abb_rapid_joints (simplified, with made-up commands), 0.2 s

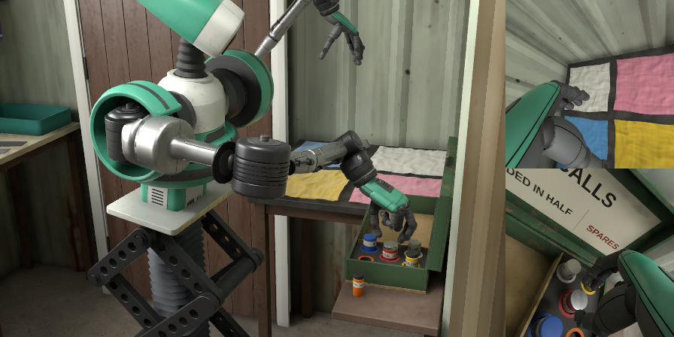R joints 95 12 -100 99 -132 80 -87, 483 90 883, 0 0 -100, 100 4 0, 35, tips 14 22 125, 24 72 125, 6 72 125, -10 41 62, -22 39 58. L joints -66 61 124 106 85 -115 20, 191 590 1172, -15 -13 -98, -76 -62 20, 96, tips 15 12 123, 21 -106 124, 4 -106 125, -13 -107 122, -28 -104 102. Torso joints 237. Base. Camera 770 -1115 1487, -43 83 -34, 89 45 -3
T_ROB_R: MoveAbsJ [95.0,11.7,-99.9,99.4,-132.1,79.6,-86.9], v10, fine, tool0;
T_ROB_R: g_MoveTo 35.0;
T_ROB_R: Set_thumb [14.4,21.9,124.6];
T_ROB_R: Set_index [24.0,71.6,125.2];
T_ROB_R: Set_middle [6.5,72.0,125.3];
T_ROB_R: Set_ring [-10.3,40.9,62.4];
T_ROB_R: Set_little [-21.6,39.0,57.7];
T_ROB_L: MoveAbsJ [-66.0,60.9,123.9,106.5,84.5,-114.9,20.0], v10, fine, tool0;
T_ROB_L: g_MoveTo 96.0;
T_ROB_L: Set_thumb [15.1,12.0,123.1];
T_ROB_L: Set_index [21.1,-105.7,124.2];
T_ROB_L: Set_middle [3.9,-106.2,125.3];
T_ROB_L: Set_ring [-12.6,-106.9,121.5];
T_ROB_L: Set_little [-28.1,-104.4,102.2];
Set_torso [236.8];
Set_base [0.0,0.0,0.0];

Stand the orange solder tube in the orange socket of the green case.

T_ROB_R: MoveAbsJ [95.2,11.6,-99.7,99.3,-131.8,79.8,-87.1], v20, fine, tool0;
T_ROB_R: g_MoveTo 35.5;
T_ROB_R: Set_thumb [14.5,21.6,124.6];
T_ROB_R: Set_index [24.0,71.5,125.2];
T_ROB_R: Set_middle [6.5,72.0,125.4];
T_ROB_R: Set_ring [-10.3,40.9,64.8];
T_ROB_R: Set_little [-20.7,38.9,59.6];
